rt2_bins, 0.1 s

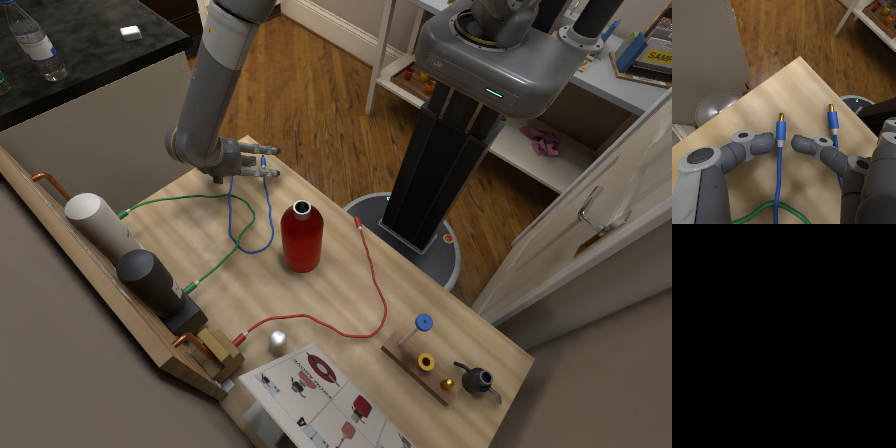R 451 -404 29, -45 -30 -84, -68 72 11, 19, tips 0 -23 158, 30 125 157, 0 19 160, -30 119 162. Camera 816 195 792, -46 -29 -84, -63 77 8

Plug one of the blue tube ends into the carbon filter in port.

0 128 128 123 128 128 128 236 128 129 128 128 128 128 128 127 128 128 128 128
